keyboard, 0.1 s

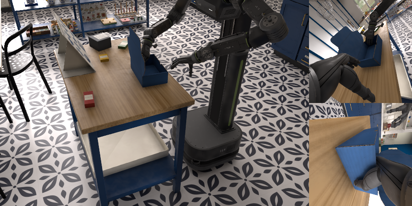R -89 839 1573, -61 77 -20, 31 0 -95, 5, tips 13 28 105, 18 45 105, 3 46 105, -10 48 102, -23 47 91. L 146 734 1298, -21 97 10, 84 23 -50, 81, tips 13 10 103, 18 -89 104, 3 -89 105, -11 -90 102, -24 -88 86. Base. Camera 1651, 0 59 81, 100 0 0

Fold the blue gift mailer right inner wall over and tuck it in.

R> a6 s1 x5
